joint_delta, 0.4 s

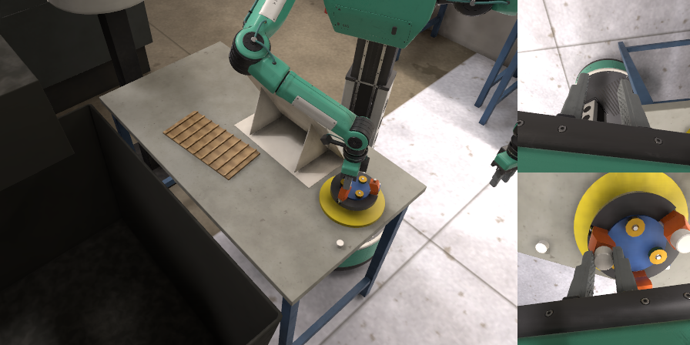R joints 76 2 -112 87 -105 67 -6, 479 95 1005, 1 1 -100, -99 -11 -1, 22. L joints -4 99 -52 121 61 -39 -90, 270 516 1006, 0 0 -100, 75 -66 0, 35. Torso joints 908. Base. Camera 1337 211 2023, -58 -29 -76, -44 90 -1

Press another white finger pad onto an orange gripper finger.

R490497495489494493497478 L500500501499501499499500 B500500500
